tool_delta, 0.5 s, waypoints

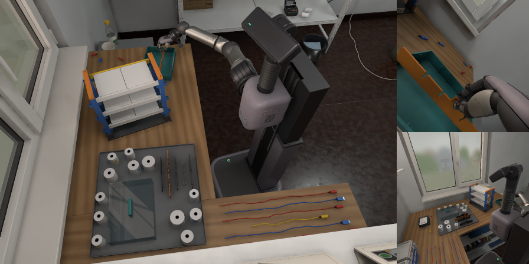R -211 1118 1295, -19 98 -1, -98 -19 6, 0, tips 13 36 104, 19 45 105, 5 45 105, -9 37 47. Base. Camera 1207, 0 84 54, 100 0 0

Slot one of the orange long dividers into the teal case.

R500499508500500499500t504532480i496479489m498481488r500500500 B500500500
